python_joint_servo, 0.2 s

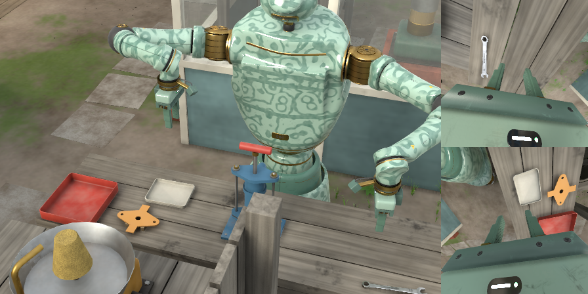R joints 118 69 -89 129 -118 122 -71, 398 -288 259, -1 0 -100, 100 0 -1, 44. L joints 104 61 -94 92 124 -105 -17, 535 377 153, -2 0 -100, -99 -16 2, 40. Torso joints 225. Base. Camera 1803 385 1316, -75 -28 -60, -33 94 -2
right.servo_j([2.067, 1.206, -1.555, 2.251, -2.057, 2.126, -1.236])
right.gripper.move(0.044)
left.servo_j([1.809, 1.068, -1.645, 1.613, 2.160, -1.837, -0.291])
left.gripper.move(0.040)
torso.move(0.225)
base.move(0.000, 0.000, 0.000)

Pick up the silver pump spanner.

right.servo_j([2.067, 1.205, -1.556, 2.250, -2.057, 2.126, -1.237])
left.servo_j([1.736, 1.000, -1.608, 1.358, 2.111, -1.788, -0.500])
